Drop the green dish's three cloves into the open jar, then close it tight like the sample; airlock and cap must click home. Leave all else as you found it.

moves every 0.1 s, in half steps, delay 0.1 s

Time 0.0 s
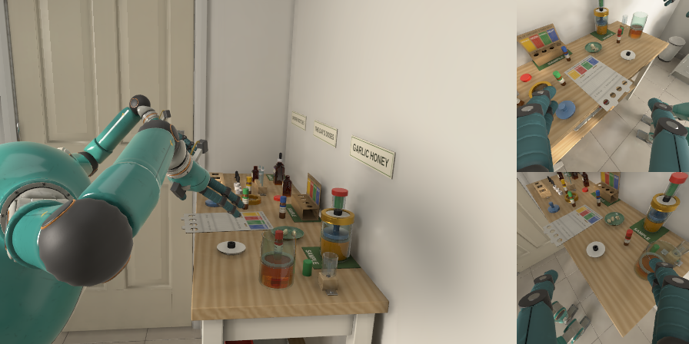C513 R475567461530568567590502457126t500425646i512574647m488574647e457544349 L435564577565563457441505419126t500575645i512426647m488426647e347582599

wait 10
R500494500 L500492500
R498478500500500498500e496480498 L498476500500500498500e500482498
R496458498e488456497 L496458498e499466496
R496444498502500498500e482438496 L496444498502500498500e499450496
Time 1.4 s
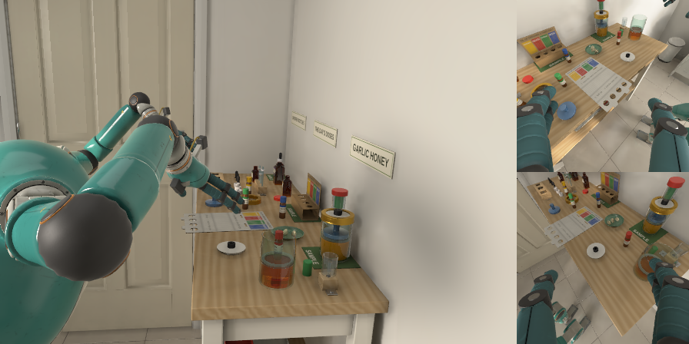C513 R475563461531568567590502457126t500425646i512574647m488574647e457542349 L435560577565563457441506419126t500575645i512426647m488426647e347580599

R498444498500500498500e476430495 L498444498e497444496
R498448500e472424494 L498448500500500498500e495446495
R498460500500500500500e468424496 L498458500e493454493
R498462500e460416495 L500464500e491456491
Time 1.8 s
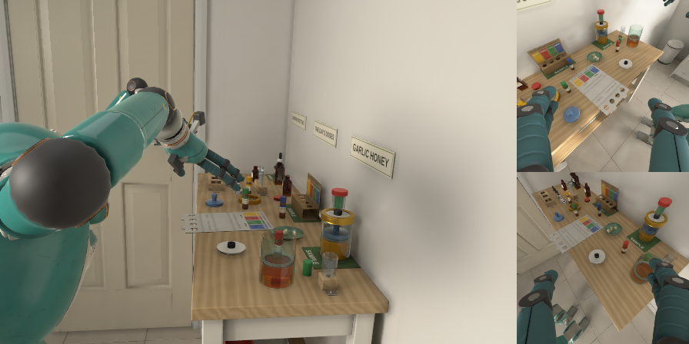C513 R474552460532567567590501457126t500425646i512574647m488574647e452527348 L434548577566562458442507419126t500575645i512426647m488426647e346569598

R500462500e448394499 L502462500e489450491
R504470501e434374510 L502470500500500502500e489450489
R506488501498500502500e435372522 L504492502499500504500e487462488
R506506501498500504500e465424522 L506510503499500504500e493482493
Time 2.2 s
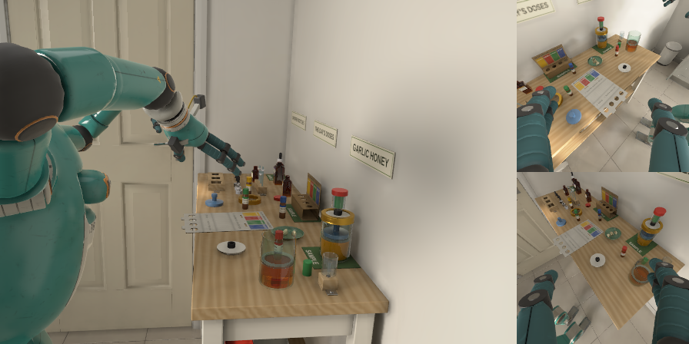C513 R475544460532567567590501457126t500425646i512574647m488574647e441505348 L434540577566562458441507419126t500575645i512426647m488426647e344558596

R506510503 L506514503
hold
hold
L498492500500500500500
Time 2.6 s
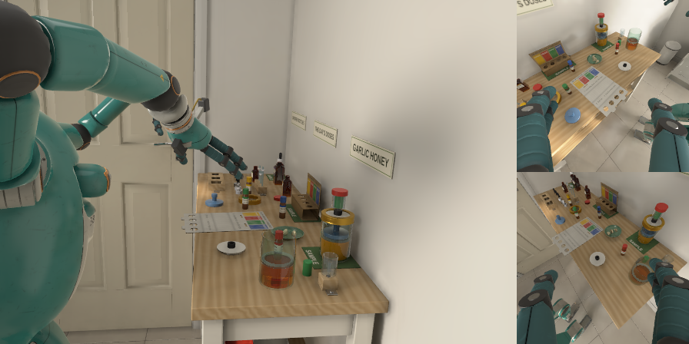C513 R476546461530568567590502457126t500425646i512574647m488574647e437494351 L435543577565563457441505419126t500575645i512426647m488426647e343557595

R496496499500500500500 L498496500 B502501500
B510503502
B524508505
B538512507
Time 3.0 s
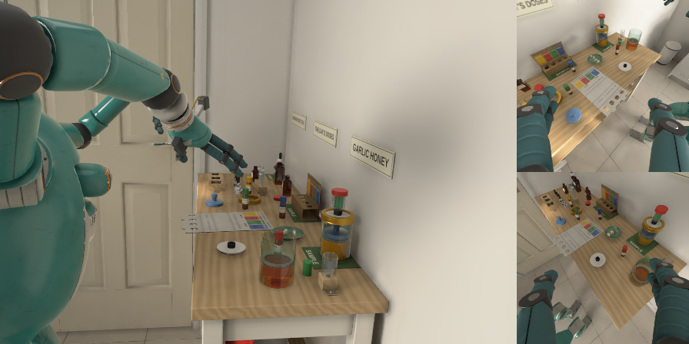C513 R476545462530568567590502457126t500425646i512574647m488574647e438495352 L436542579565563458442505419126t500575645i512426647m488426647e344556596

B549516508
L505502507 B554517509
B552517510
R498498498 B546515509
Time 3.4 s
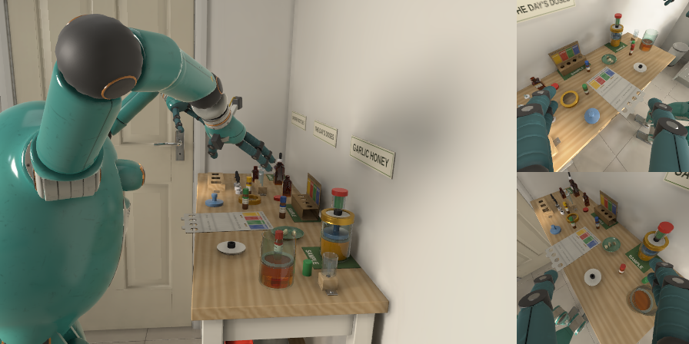C513 R494546482528568567591503459126t500425646i512574647m488574647e455495368 L450543597566563459444505417126t500575645i512426647m488426647e356556609

B536512507
B522507504
hold
hold
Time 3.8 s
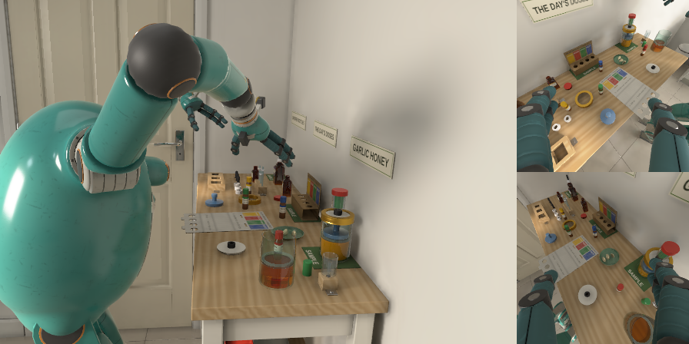C513 R504546495527569568592503461126t500425646i512574647m488574647e470495382 L458543609566563460445505417126t500575645i512426647m488426647e365556621

hold
hold
hold
hold
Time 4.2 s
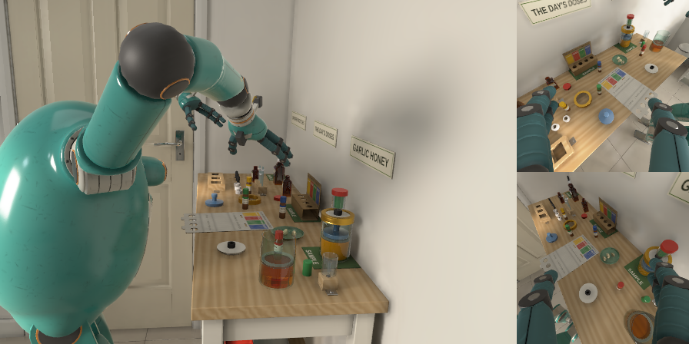C513 R503545493527568568592502461126t500425646i512574647m488574647e469495381 L457542607566563460445505417126t500575645i512426647m488426647e365556621

hold
hold
hold
hold
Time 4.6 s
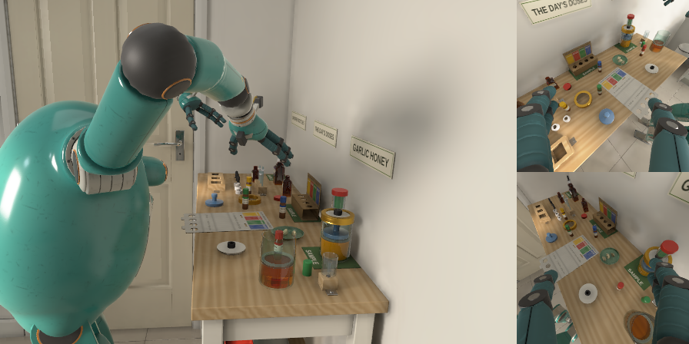C513 R503545493527568568592502461126t500425646i512574647m488574647e469495381 L457542607566563460445505417126t500575645i512426647m488426647e365556621

R531464508510486471500t500506500i500494500m500494500
R555434515517474446500t500512500i500488500m500488500
R541452509511482459500t500511500i500489500m500489500
R516484504504494484500t500509499i500490499m500490499
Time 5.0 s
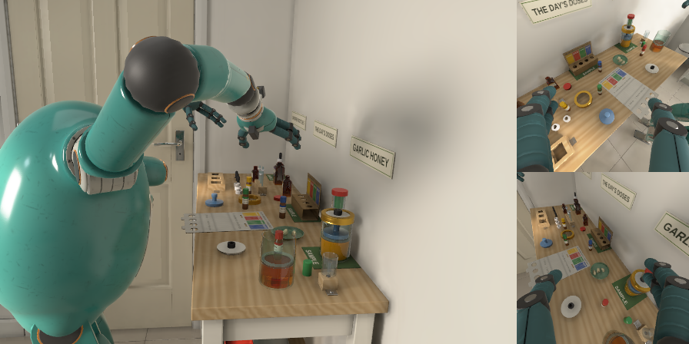C513 R510537495534555576594483471114t500434646i512565647m488565647e471499379 L457542607566563460445505417126t500575645i512426647m488426647e365556621

R502496502t500507500i500489500m500489500
Rt500506500i500489500m500489500
Rt500506500i500488500m500488500
Rt500507499i500489497m500489497
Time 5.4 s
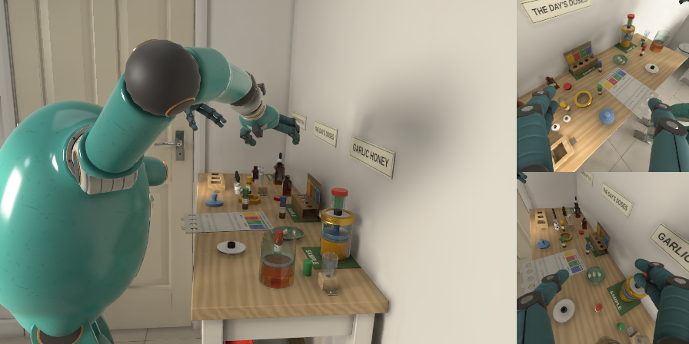C513 R511536495534554577594480472092t500443646i512552647m488552647e471500378 L457542608566563460445505417126t500575645i512426647m488426647e365556621

Rt500507500i500489493m500489493
R504496501501498496500t500508500i500487487m500487487
R508488501503496490500t500509498i500488487m500488487
R514482502504494484500t500509494i500489491m500489491
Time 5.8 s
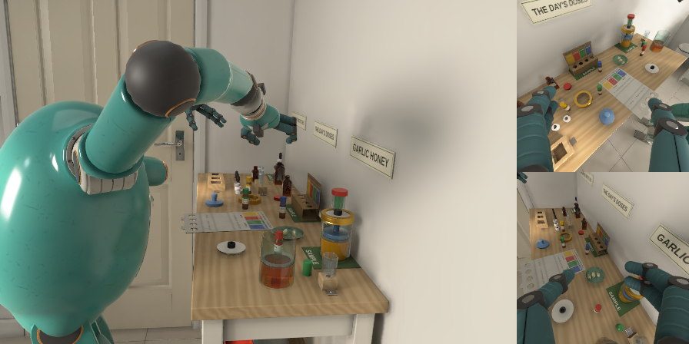C513 R511535495535553578594478473066t500452646i512535637m488535637e471500378 L457542608566563460445505417126t500575645i512426647m488426647e365556621

R520474503505492478500t500509490i500490496m500490496
R524468503506490472500t500511487i500491499m500491499
R526460503507488465500t500511489i500494499m500494499
R530454502507488459500t500509494i500495500m500495500
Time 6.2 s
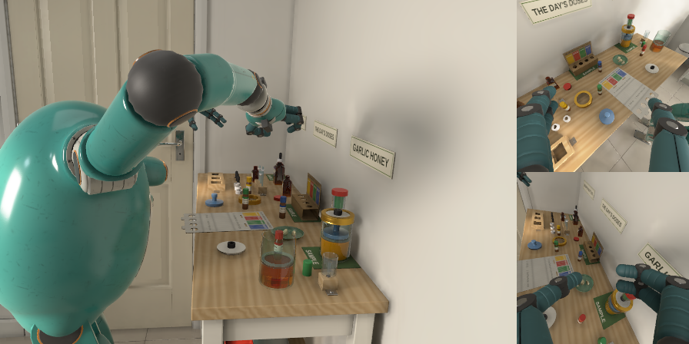C513 R516529496538543582590463478041t500466634i512523631m488523631e472503377 L457542608566563460445505417126t500575645i512426647m488426647e365556621

R532448500508486451500t500506498
R533446498507486444500t500505500
R533442494506486438500t500505500
R531438492504488434500t500504499i500499499m500499499
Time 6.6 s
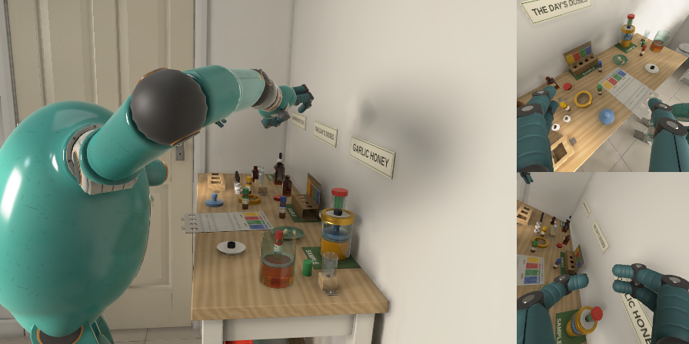C513 R523517496542522588571432483029t500474630i512520631m488520631e474509375 L457542608566563460445505417126t500575645i512426647m488426647e365556621

R529438492505490428500t500508497i500495497m500495497e515536492
R523438491504490422500t500502499i500498499m500498499e519544494
R520442488501492415500t500505498i500495498m500495498e521550495
R516448488499496411500t500498501i500502501m500502501
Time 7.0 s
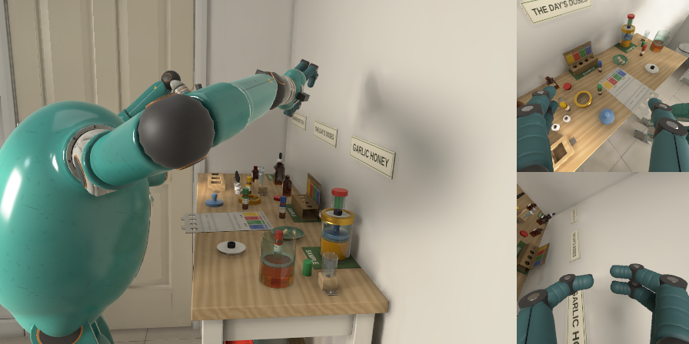C513 R528503495539496592525404485020t500480628i512517629m488517629e477516373 L457542608566563460445505417126t500575645i512426647m488426647e365556621

R509456489498498407500t500500502
R503466492496500405500i500503502m500503502
R499476496496502401500
R494488501495504399500
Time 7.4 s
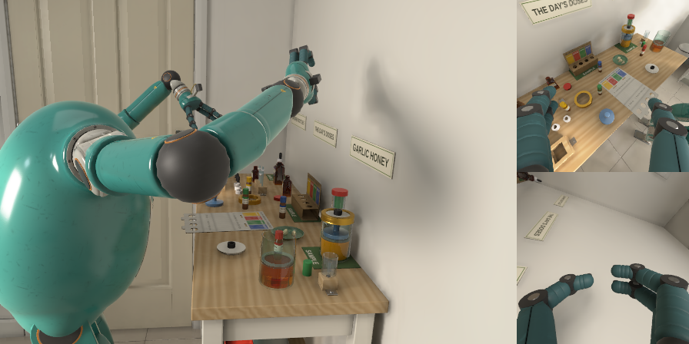C513 R530493493526473593457411486022t500480629i512518630m488518630e482527373 L457542607566563460445505417126t500575645i512426647m488426647e365556621

R489504509493506396500e530546520
R484516516491506394500e529546522
R479530524491506392500e532548530
R478548531492506390500e532546532
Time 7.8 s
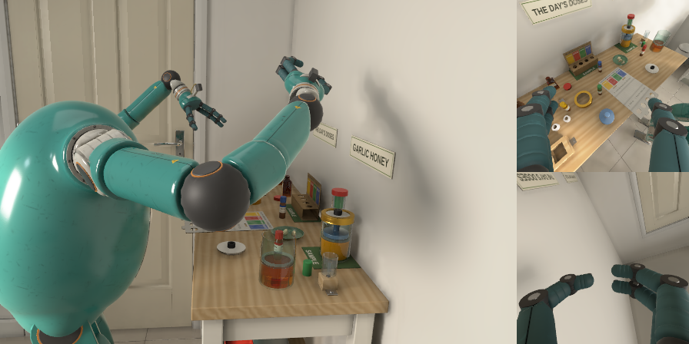C513 R526494495504465593405468492022t500480630i512519631m488519631e489538378 L457542607566563460445505417126t500575645i512426647m488426647e365556621

R477560539492504390500
R478576546491500392500
R475582551492498390500
R477596556492494390500
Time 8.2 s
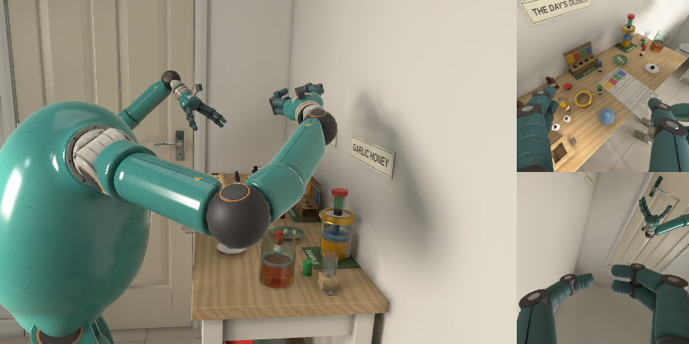C513 R520509504479476595413548493022t500480630i512519631m488519631e496548386 L457542608566563460445505417126t500575645i512426647m488426647e365556621

R479606558491488392500
R483612558489484396500
R485616557489480398500
R488618551488474400500e526518564
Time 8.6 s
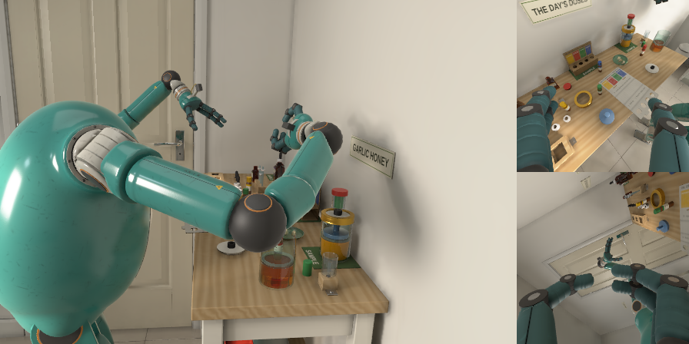C513 R515533516461506592475595484022t500480630i512519631m488519631e503555399 L457542608566563460445505417126t500575645i512426647m488426647e365556621

R492620547486468403500e524516568
R499616542486464407500e522510567
R503610537485460411500e518504567
R508604529482458417500e516502567
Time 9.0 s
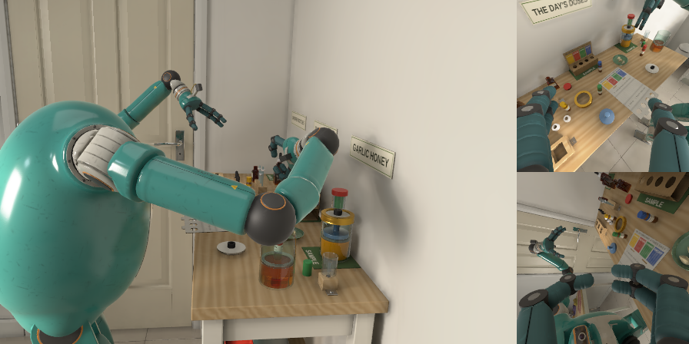C513 R514559526456543579548586480022t500480630i512519631m488519631e509559414 L457542608566563460445505417126t500575645i512426647m488426647e365556621

R513592524482456421500e512498564
R518586518479456429500e510498562
R522574515478456435500e508496562
R525564509475456440500e507496559
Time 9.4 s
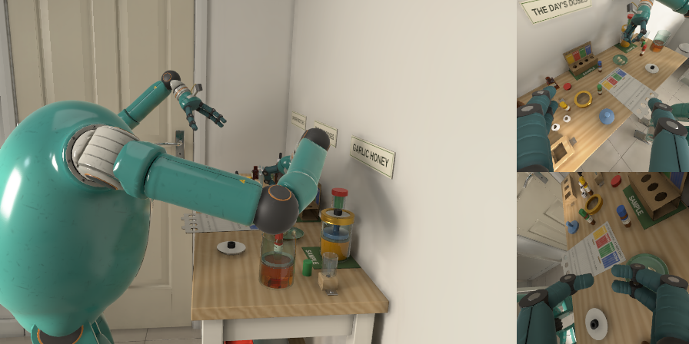C513 R517580530467575558590543495022t500480630i512519631m488519631e511559428 L457542608566563460445505417126t500575645i512426647m488426647e365556621

R526552505475456444500e505492555
R526542503476458451500e502492551
R526530503475462457500e500492546
R524522501477466461500e498490544
